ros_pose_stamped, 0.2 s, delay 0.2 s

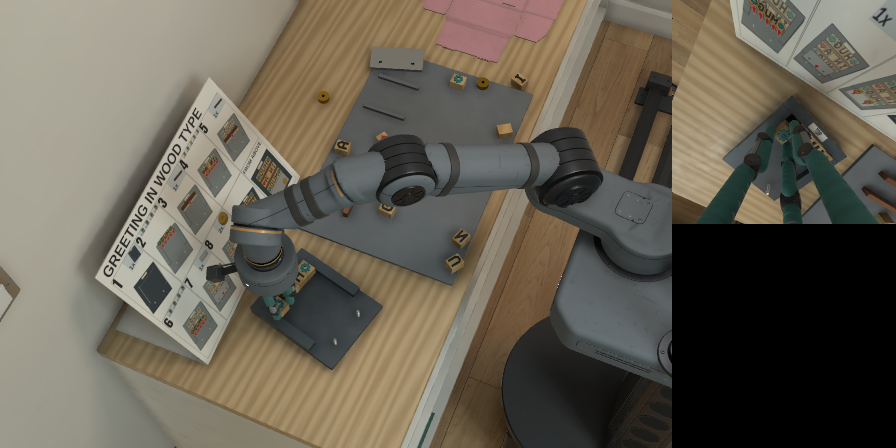R 608 286 56, 0 0 -100, 97 -24 0, 27. Base. Camera 142 825 1644, 24 -40 -88, -91 -41 -6
pose: {position: {x: 0.6076, y: 0.2861, z: 0.0557}, orientation: {x: -0.788, y: -0.616, z: -0.001, w: 0.002}}
gripper: {position: 0.0266}
base: {forward: 0.0000, left: 0.0000, turn_left: 0.000}

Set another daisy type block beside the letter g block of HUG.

pose: {position: {x: 0.6074, y: 0.2850, z: 0.0441}, orientation: {x: -0.788, y: -0.616, z: -0.002, w: 0.002}}
gripper: {position: 0.0208}
base: {forward: 0.0000, left: 0.0001, turn_left: 0.000}
